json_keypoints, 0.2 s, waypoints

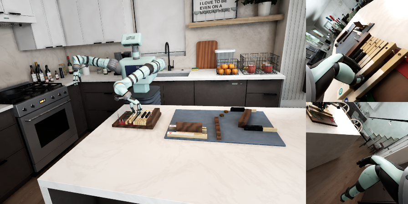R 408 -392 1121, 0 0 -100, 97 25 0, 81, tips 13 -10 103, 20 89 104, 5 90 105. L 625 194 964, -1 3 -100, 4 -100 -3, 8, tips 13 -28 104, 19 -48 106, 5 -49 106. Base. Camera 1748 680 1450, -90 -29 -33, -28 96 -8
{"right": {"points": [408.3, -391.8, 1241.1, 359.6, -404.6, 1121.1, 456.9, -379.2, 1121.1], "thumb": [12.7, -10.3, 103.3], "index": [19.9, 88.9, 104.4], "middle": [5.3, 89.8, 105.2]}, "left": {"points": [626.2, 190.5, 1084.4, 625.8, 180.3, 964.0, 624.6, 208.1, 964.9], "thumb": [13.0, -27.9, 104.5], "index": [19.2, -48.1, 105.5], "middle": [5.1, -48.6, 105.7]}, "base": [0.0, 0.0, 0.000]}

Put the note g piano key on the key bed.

{"right": {"points": [408.0, -391.7, 1241.2, 359.3, -404.4, 1121.2, 456.7, -379.0, 1121.2], "thumb": [12.4, -10.4, 102.7], "index": [20.0, 89.0, 104.4], "middle": [5.7, 90.0, 105.0]}, "left": {"points": [626.1, 190.3, 1082.9, 625.5, 184.0, 962.6, 624.6, 204.0, 963.2], "thumb": [13.0, -38.4, 101.4], "index": [18.6, -42.2, 103.3], "middle": [4.8, -44.6, 103.9]}, "base": [0.0, -0.2, 0.000]}
